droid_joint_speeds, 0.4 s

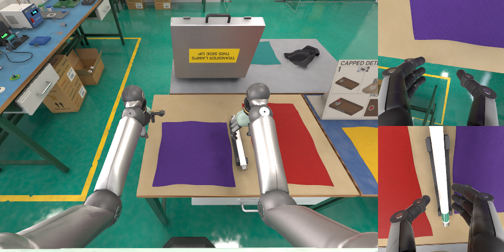R joints 24 1 0 87 0 -111 -89, 593 -240 883, 1 -1 -100, 3 100 -1, 44, tips 0 -32 145, 23 29 146, 0 29 146, -23 29 146. L joints 25 0 -10 86 15 -101 -5, 629 194 876, 17 0 -99, -99 0 -17, 64, tips 0 42 145, 23 -40 147, 0 -40 147, -23 -40 147. Torso joints 803. Base. Head 0 52. Camera 131 0 1523, 62 0 -79, 0 -100 0

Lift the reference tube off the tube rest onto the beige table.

[0.00, -0.02, 0.01, 0.01, -0.02, 0.00, -0.03, 0.66, 0.000, 0.000, 0.000, 0.000, 0.000, 0.000, 0.000, 0.000, 0.000, 0.000, 0.000, 0.000, 0.00, 0.00, 0.00, 0.00, 0.00, 0.00, 0.00, 0.49, 0.000, 0.000, 0.000, 0.000, 0.000, 0.000, 0.000, 0.000, 0.000, 0.000, 0.000, 0.000, 0.000, 0.000, 0.000, 0.000, 0.00, 0.00]
